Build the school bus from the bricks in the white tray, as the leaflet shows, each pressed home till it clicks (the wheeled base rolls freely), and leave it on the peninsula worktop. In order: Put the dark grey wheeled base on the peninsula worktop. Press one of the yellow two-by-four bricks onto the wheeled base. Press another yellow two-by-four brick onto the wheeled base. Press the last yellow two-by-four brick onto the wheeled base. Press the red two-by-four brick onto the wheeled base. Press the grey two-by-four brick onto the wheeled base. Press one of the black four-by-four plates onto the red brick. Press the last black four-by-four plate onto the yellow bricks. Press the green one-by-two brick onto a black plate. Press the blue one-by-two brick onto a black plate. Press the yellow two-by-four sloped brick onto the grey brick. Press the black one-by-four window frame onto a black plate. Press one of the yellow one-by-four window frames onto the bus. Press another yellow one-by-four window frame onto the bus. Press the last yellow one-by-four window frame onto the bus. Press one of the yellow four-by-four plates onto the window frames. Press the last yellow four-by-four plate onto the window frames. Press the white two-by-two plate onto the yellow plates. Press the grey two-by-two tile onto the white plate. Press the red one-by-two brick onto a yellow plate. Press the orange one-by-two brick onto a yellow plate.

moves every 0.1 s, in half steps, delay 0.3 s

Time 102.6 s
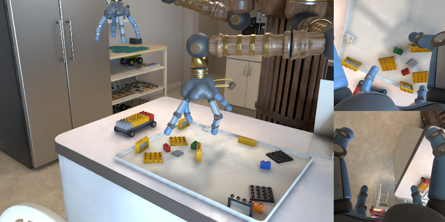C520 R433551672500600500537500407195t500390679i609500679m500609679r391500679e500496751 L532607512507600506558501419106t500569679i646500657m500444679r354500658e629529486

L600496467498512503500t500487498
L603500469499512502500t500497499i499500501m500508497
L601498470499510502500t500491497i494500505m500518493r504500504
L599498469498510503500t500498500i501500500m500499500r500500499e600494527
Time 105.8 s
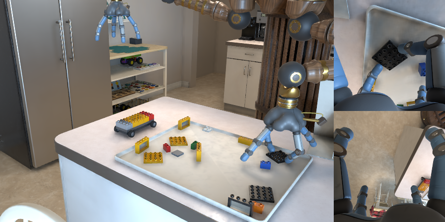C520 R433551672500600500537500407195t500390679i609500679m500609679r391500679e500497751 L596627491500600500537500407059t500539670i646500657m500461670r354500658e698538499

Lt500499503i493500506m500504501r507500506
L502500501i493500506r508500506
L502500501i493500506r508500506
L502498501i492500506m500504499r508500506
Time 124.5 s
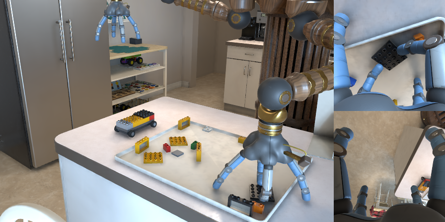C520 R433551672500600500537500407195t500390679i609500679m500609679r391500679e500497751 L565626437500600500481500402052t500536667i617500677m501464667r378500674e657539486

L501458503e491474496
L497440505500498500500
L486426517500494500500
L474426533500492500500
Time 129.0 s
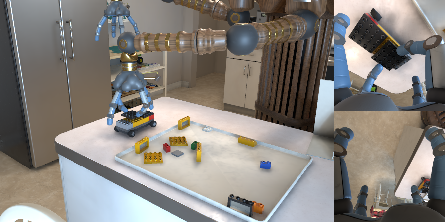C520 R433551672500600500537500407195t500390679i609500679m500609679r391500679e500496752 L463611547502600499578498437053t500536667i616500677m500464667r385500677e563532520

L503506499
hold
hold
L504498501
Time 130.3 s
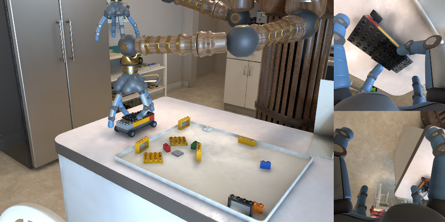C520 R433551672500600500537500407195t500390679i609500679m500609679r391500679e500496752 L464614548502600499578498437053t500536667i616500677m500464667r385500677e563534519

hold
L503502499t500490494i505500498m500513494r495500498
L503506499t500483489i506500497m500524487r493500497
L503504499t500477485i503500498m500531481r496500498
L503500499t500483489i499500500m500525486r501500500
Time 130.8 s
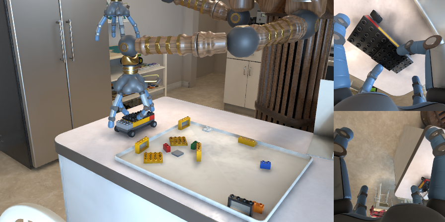C520 R433551672500600500537500407195t500390679i609500679m500609679r391500679e500496752 L464614548502600499578498437053t500536667i616500677m500463667r385500677e563534519

L503498499t500494497m500509496
Lt500501501i499500501m500500501
L503494499m500498502
L503492499t500503503m500497503
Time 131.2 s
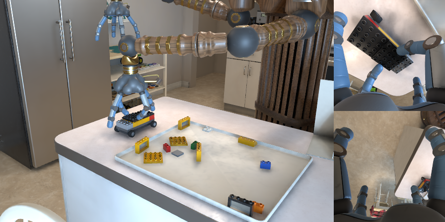C520 R433551672500600500537500407195t500390679i609500679m500609679r391500679e500496752 L464614548502600499578498437052t500535667i619500675m501463667r381500675e563534519

L503490499t500504505i505500498m500496505r495500498
L503488499t500500501i527500482m499503496r472500482
L506488499501500503500t500490493m499510493
L507490500502500504500t500486492m500512493
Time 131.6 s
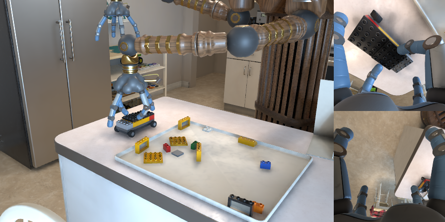C520 R433551672500600500537500407195t500390679i609500679m500609679r391500679e500496752 L464614548502600499578498437055t500537669i619500676m501462669r382500675e563534519

L507496500m500510497
L504502501t500497498m500509499
Lm500512499
L501502498t500500499m500506500
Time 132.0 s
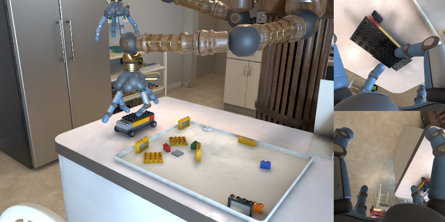C520 R433551672500600500537500407195t500390679i609500679m500609679r391500679e500496752 L464611548500600499578499437037t500527664i645500659m500471664r355500658e564533518

L503506499t500498500m500506500
L503512499t500497500m500503500e496506507
L503514499t500495500e496506507
L504514498t500495500e496510507
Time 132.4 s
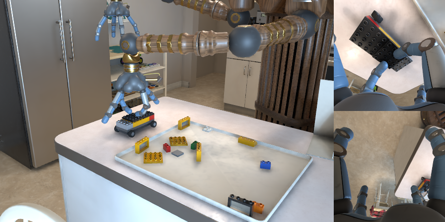C520 R433551672500600500537500407195t500390679i609500679m500609679r391500679e500496752 L464612548500600500578499437025t500526663i645500658m500481663r354500658e564534518

L506518499t500496500e498514506
L504524498t500496501e495514508
L503528499t500499500m500502499
L502534501i496500503r502500502
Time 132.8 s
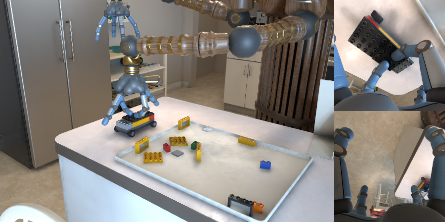C520 R433551672500600500537500407195t500390679i609500679m500609679r391500679e500496752 L464614548500600500578500437016t500520662i646500658m500485662r354500658e564534518

L502540501t500501501i495500504m500501500r503500503
L504540498i494500505m500500503r504500504
L506542499t500503505i494500505r504500503
L504544501t500503506i495500504m500498505
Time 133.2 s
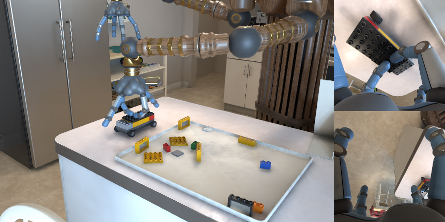C520 R433551672500600500537500407195t500390679i609500679m500609679r391500679e500496751 L464616548500600500578500437006t500515656i643500660m500490655r355500659e564535519

L504544501t500503506i496500503m500498505r501500501
L504538501t500503507i497500502
L502522501m499496507
L502504501t500503507i498500501m499496506r499500499
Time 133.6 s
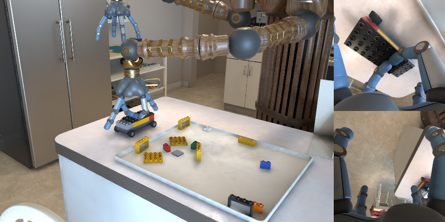C520 R434550673500600500537500407195t500390679i609500679m500609679r391500679e500496751 L465618548500600499578499437000t500513652i637500665m501495651r363500665e564536519

L503494502i497500502m499497505r501500501
L505486503t500501505i496500503r502500501
L506480502t500500503i494500504m500500501r504500503
L507478500t500504505i514500489m500489507r492500493
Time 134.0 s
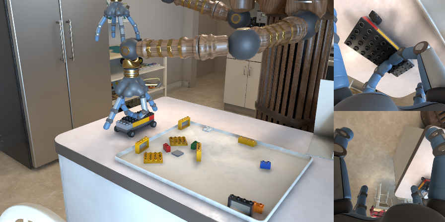C520 R433551672500600500537500407195t500390679i609500679m500609679r391500679e500496751 L464617548501600500578499437000t500513655i634500667m500494654r361500664e564536519

L506486499
L503494499
Le492500509
hold
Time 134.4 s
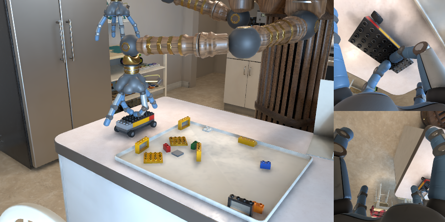C520 R433551673500600500537500407195t500390679i609500679m500609679r391500679e500496752 L465614548500600500578499437009t500516661i638500664m500488660r360500662e564535518

L503498499r499500499
L503486499
L503470499
L503464499
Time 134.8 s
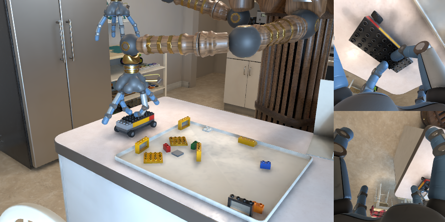C520 R433551672500600500537500407195t500390679i609500679m500609679r391500679e500495752 L464613548501600500578499437016t500518663i646500658m500482663r355500658e564534518

L503468499e494482506
L503482499
L503494499
L503498499
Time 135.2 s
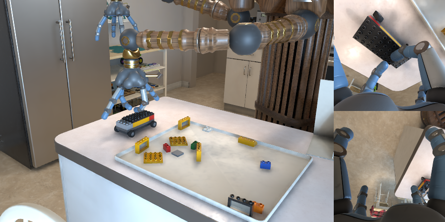C520 R433551672500600500537500407195t500390679i609500679m500609679r391500679e500495752 L464608548500600500578500437016t500518663i646500658m500482663r354500657e565532518

hold
Lt500501501
Lt500512508m500488508
Lt500536518m500464518
Lt500562519m500430518
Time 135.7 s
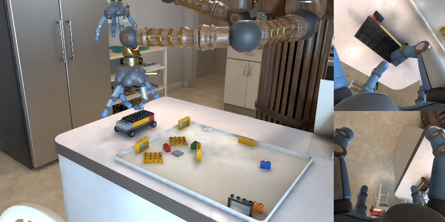C520 R433551672500600500537500407195t500390679i609500679m500609679r391500679e500496752 L464606548500600500578499437016t500518663i646500658m500482663r354500657e565530518

Lt500567508m500426507
Lt500551498m500448498
Lt500529495m500473495
hold
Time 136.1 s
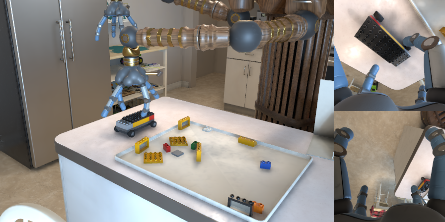C520 R433551672500600500537500407195t500390679i609500679m500609679r391500679e500496752 L464606548500600500578499437119t500569684i646500658m500430684r354500657e565530518

hold
Lt500502499
Lt500498500m500500499
L515498491502498501500t500487500m500506500
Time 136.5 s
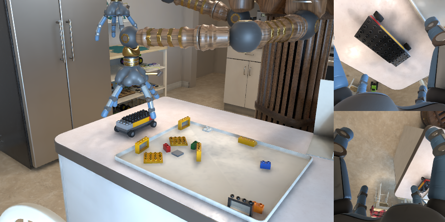C520 R433551672500600500537500407195t500390679i609500679m500609679r391500679e500496752 L464606548500600500578499437195t500609680i646500658m500392680r354500657e565530518

L533498479m500511500
L556498465500496500500t500491499m500512500
L575500451500494500500t500495499m500511499e562500449
L584500445500494500500t500495500m500511500e574500445
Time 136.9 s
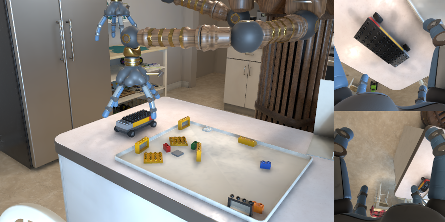C520 R433551672500600500537500407195t500390679i609500679m500609679r391500679e500496752 L465606548500600500578500438192t500605680i646500658m500393679r354500657e566530516

Re495500490 L586498444500496500500t500495500m500511500e573502450
L584498445501496498500t500494500m500512500e572504456
Re497504491 L584502445501494498500t500493500m500511500e574504460
L584498445501494498500t500492500m500512500e577498462
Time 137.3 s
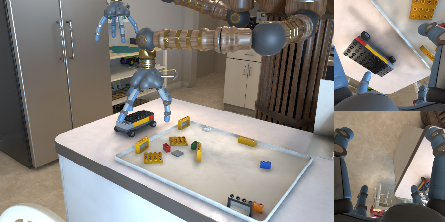C520 R433550672500600500537500407195t500390679i609500679m500609679r391500679e500496752 L482606536499600499581500441163t500593679i646500658m500410679r354500657e580530505

L586500444501494498500t500492500m500512500e577502466
L585498446501494498500t500492500m500512500e579504470
L585500446501494498500t500492500m500512500e576502475
Re492512490 L582502448t500492500m500512500e575502480
